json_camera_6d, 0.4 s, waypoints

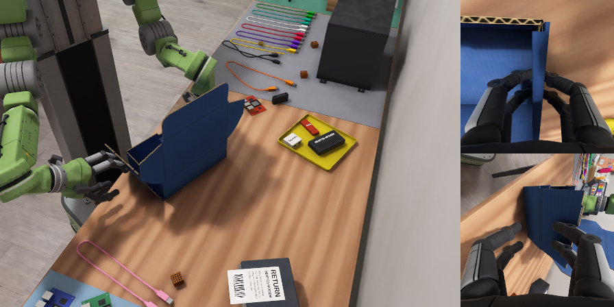R -292 60 1029, 60 2 80, 43 -85 -30, 49, tips 19 -33 146, 18 32 147, -18 33 146, -18 -33 146. L -65 -43 1246, 5 72 69, 70 -52 49, 3, tips 19 8 144, 18 -11 144, -18 -11 145, -18 8 144. Base. Camera 891, 3 -69 -72
{"right": {"position": [-0.292, 0.060, 1.029], "rotation": [-0.677, -0.522, 0.519, 0.427, -0.853, -0.301], "gripper": 0.049, "thumb": [0.019, -0.033, 0.146], "index": [0.018, 0.032, 0.147], "middle": [-0.018, 0.033, 0.146], "ring": [-0.018, -0.033, 0.146]}, "left": {"position": [-0.065, -0.043, 1.246], "rotation": [-0.710, -0.462, 0.532, 0.703, -0.518, 0.488], "gripper": 0.003, "thumb": [0.019, 0.008, 0.144], "index": [0.018, -0.011, 0.144], "middle": [-0.018, -0.011, 0.145], "ring": [-0.018, 0.008, 0.144]}, "base": [0.000, 0.000, 0.000]}

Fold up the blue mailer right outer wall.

{"right": {"position": [-0.239, 0.017, 1.062], "rotation": [-0.679, -0.511, 0.527, 0.502, -0.847, -0.175], "gripper": 0.050, "thumb": [0.019, -0.033, 0.146], "index": [0.018, 0.033, 0.147], "middle": [-0.018, 0.033, 0.146], "ring": [-0.018, -0.034, 0.146]}, "left": {"position": [-0.065, -0.044, 1.246], "rotation": [-0.709, -0.458, 0.535, 0.703, -0.520, 0.486], "gripper": 0.000, "thumb": [0.018, -0.018, 0.126], "index": [0.018, 0.020, 0.126], "middle": [-0.018, 0.021, 0.126], "ring": [-0.018, -0.030, 0.112]}, "base": [0.000, 0.000, 0.000]}
